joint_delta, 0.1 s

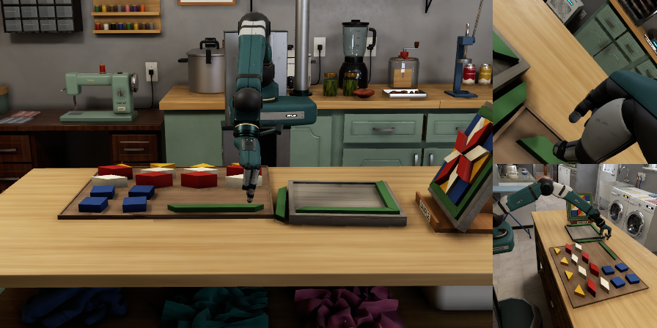R joints 8 55 69 18 -6, 782 -90 59, 0 -7 -100, 100 -5 0, 17, tips 15 24 125, 15 70 125, 7 43 74. Torso joints 653. Base. Camera 2085 -188 506, -96 7 -27, 7 100 -1

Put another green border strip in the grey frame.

R537490519487448501t500500500i500500500m500501500 B500500500
